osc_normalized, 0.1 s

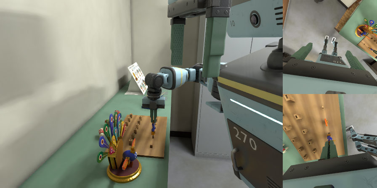R 270 -487 119, 0 1 -100, -94 35 0, 4. L 365 94 486, 0 0 -100, 0 -100 0, 110. Base. Camera 503 379 525, -18 -94 -28, -98 20 -1

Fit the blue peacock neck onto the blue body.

[0.051, 0.082, 0.075, 0.000, 0.000, 0.000, 1.00, 0.000, 0.000, 0.000, 0.000, 0.000, 0.000, -1.00, 0.000, 0.000, 0.000]
